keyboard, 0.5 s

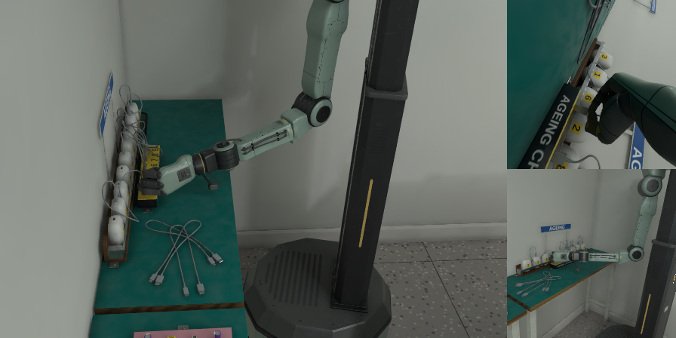R -295 1038 1455, -93 24 30, -32 -7 -94, 0, tips 21 47 130, 25 64 132, 8 54 76, -13 52 67. Base. Camera 1114, 2 56 83, 100 -4 0

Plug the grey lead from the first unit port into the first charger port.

> a2 r1 w1 l3
